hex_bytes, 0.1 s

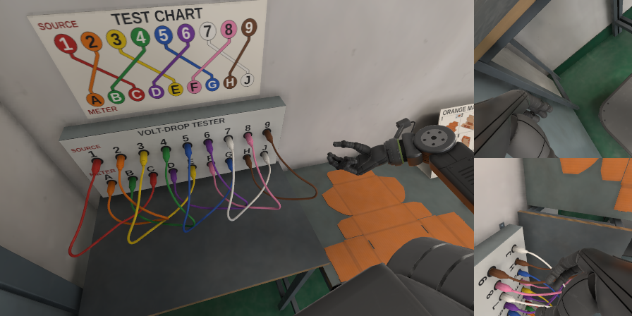R 259 427 423, -93 -5 36, -7 100 -5, 30, tips 12 18 105, 20 60 105, 5 60 105, -8 34 56, -17 33 50. L -233 781 -111, 9 94 -33, 37 -34 -86, 81, tips 13 10 103, 18 -89 104, 3 -90 105, -11 -90 102, -24 -88 86. Base. Head -26 47. Camera 1574, 0 73 68, 100 0 0

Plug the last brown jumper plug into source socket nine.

done
